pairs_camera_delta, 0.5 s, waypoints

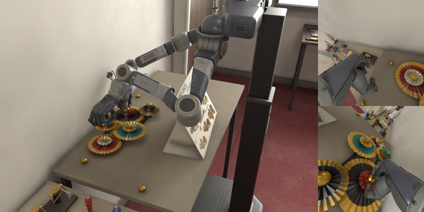R -173 24 1717, 0 86 51, -35 47 -81, 17, tips 17 24 106, 17 69 108, 7 44 74, -10 40 66, -22 39 60. L -229 77 1319, 1 86 50, 83 -28 48, 19, tips 16 -23 107, 17 -71 108, 6 -43 74, -10 -40 66, -21 -39 59. Base. Camera 1735, 0 -86 -50

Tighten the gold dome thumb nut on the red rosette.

R: position x=-2 y=+1 z=+0 rotation rx=+0.2 ry=+3.7 rz=+2.1 grip=-17 thumb thumb_x=+0 thumb_y=+9 thumb_z=-3 index index_x=+1 index_y=-8 index_z=-3 middle middle_x=+0 middle_y=+0 middle_z=-4 ring ring_x=+0 ring_y=+0 ring_z=-4 little little_x=+2 little_y=+0 little_z=-4 | L: position x=+0 y=+0 z=+0 grip=+1 thumb thumb_x=+0 thumb_y=+0 thumb_z=+0 index index_x=+0 index_y=-1 index_z=+0 middle middle_x=+0 middle_y=-1 middle_z=-1 ring ring_x=+0 ring_y=+0 ring_z=+0 little little_x=+1 little_y=+0 little_z=-1 | base forward=+0 left=+0 turn_left=+0.0
